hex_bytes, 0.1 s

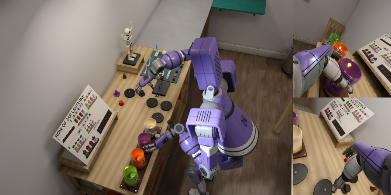R -83 1363 1194, 1 100 -1, -96 1 -30, 96, tips 15 -12 123, 21 106 124, 4 106 125, -12 107 122. L -76 1437 832, -85 43 31, 34 -1 94, 96, tips 15 9 124, 21 -102 125, 4 -102 125, -12 -103 122. Base. Camera 1552, -4 77 64, 100 6 0

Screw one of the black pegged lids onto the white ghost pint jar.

70C8B98C47F88069540008008008008008008008008008008008008008117FF7E7800800800000800800800800800800800800800800800800800800800
